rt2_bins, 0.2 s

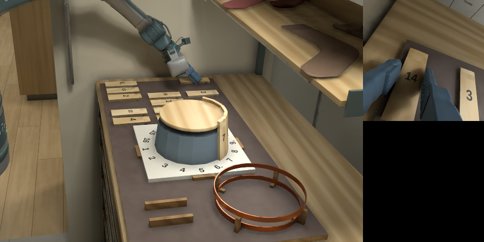R 819 313 36, 69 -5 -73, 7 -99 13, 38. Base. Camera 482 -1285 701, 16 87 -46, 99 -15 5

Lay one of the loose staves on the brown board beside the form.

0 128 128 128 128 128 128 175 128 128 128
